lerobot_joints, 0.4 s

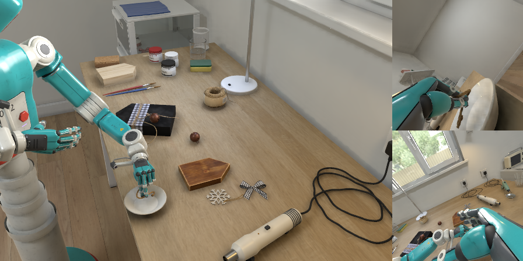R joints 40 54 -13 118 -75 59 -120, 333 -87 280, -25 93 -26, 96 22 -14, 63, tips 10 -8 81, 14 69 82, 3 70 83, -8 70 80, -19 69 68. L joints 33 18 -32 71 -81 27 105, 448 20 39, 44 -49 -75, -50 56 -67, 0, tips 9 -28 83, 15 -31 82, 5 -35 84, -6 -27 41, -14 -26 37. Torso joints 302. Camera 853 -563 708, -33 76 -56, 92 40 -1
{"right_j1.pos": 40.4, "right_j2.pos": 53.8, "right_j3.pos": -13.0, "right_j4.pos": 118.5, "right_j5.pos": -74.9, "right_j6.pos": 59.1, "right_j7.pos": -120.1, "right_grip.pos": 100, "right_thumb_x.pos": 9.8, "right_thumb_y.pos": -7.6, "right_thumb_z.pos": 81.3, "right_index_x.pos": 13.9, "right_index_y.pos": 69.4, "right_index_z.pos": 82.1, "right_middle_x.pos": 2.6, "right_middle_y.pos": 69.8, "right_middle_z.pos": 82.7, "right_ring_x.pos": -8.3, "right_ring_y.pos": 70.1, "right_ring_z.pos": 80.3, "right_little_x.pos": -18.6, "right_little_y.pos": 68.6, "right_little_z.pos": 67.6, "left_j1.pos": 33.1, "left_j2.pos": 17.9, "left_j3.pos": -31.8, "left_j4.pos": 70.8, "left_j5.pos": -80.5, "left_j6.pos": 27.2, "left_j7.pos": 105.1, "left_grip.pos": 0, "left_thumb_x.pos": 9.5, "left_thumb_y.pos": -28.4, "left_thumb_z.pos": 82.9, "left_index_x.pos": 15.4, "left_index_y.pos": -31.2, "left_index_z.pos": 82.3, "left_middle_x.pos": 5.5, "left_middle_y.pos": -35.3, "left_middle_z.pos": 84.0, "left_ring_x.pos": -6.4, "left_ring_y.pos": -27.2, "left_ring_z.pos": 40.6, "left_little_x.pos": -14.3, "left_little_y.pos": -26.1, "left_little_z.pos": 36.8, "t1.pos": 301.9}

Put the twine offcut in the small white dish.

{"right_j1.pos": 40.4, "right_j2.pos": 53.8, "right_j3.pos": -13.0, "right_j4.pos": 118.5, "right_j5.pos": -74.9, "right_j6.pos": 59.1, "right_j7.pos": -120.1, "right_grip.pos": 100, "right_thumb_x.pos": 9.8, "right_thumb_y.pos": -7.6, "right_thumb_z.pos": 81.3, "right_index_x.pos": 13.9, "right_index_y.pos": 69.4, "right_index_z.pos": 82.1, "right_middle_x.pos": 2.6, "right_middle_y.pos": 69.8, "right_middle_z.pos": 82.7, "right_ring_x.pos": -8.3, "right_ring_y.pos": 70.0, "right_ring_z.pos": 80.3, "right_little_x.pos": -18.6, "right_little_y.pos": 68.6, "right_little_z.pos": 67.6, "left_j1.pos": 33.0, "left_j2.pos": 17.4, "left_j3.pos": -31.4, "left_j4.pos": 70.0, "left_j5.pos": -80.0, "left_j6.pos": 27.5, "left_j7.pos": 103.7, "left_grip.pos": 0, "left_thumb_x.pos": 10.5, "left_thumb_y.pos": -32.4, "left_thumb_z.pos": 81.9, "left_index_x.pos": 15.4, "left_index_y.pos": -34.2, "left_index_z.pos": 83.3, "left_middle_x.pos": 4.5, "left_middle_y.pos": -34.3, "left_middle_z.pos": 83.0, "left_ring_x.pos": -6.3, "left_ring_y.pos": -27.2, "left_ring_z.pos": 41.6, "left_little_x.pos": -14.2, "left_little_y.pos": -26.1, "left_little_z.pos": 36.9, "t1.pos": 301.9}
